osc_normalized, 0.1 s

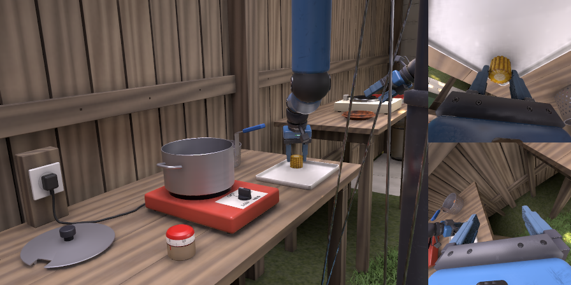R 463 -296 233, 69 44 -57, 30 -90 -32, 94. L 441 59 40, 27 -12 -95, 40 92 -1, 45. Base. Camera -745 715 423, 94 -27 -23, -29 -96 -6

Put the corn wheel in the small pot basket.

[0.000, 0.000, 0.000, 0.000, 0.000, 0.000, -1.00, 0.000, -0.001, 0.077, 0.000, 0.000, 0.000, 0.08, 0.000, 0.000, 0.000]
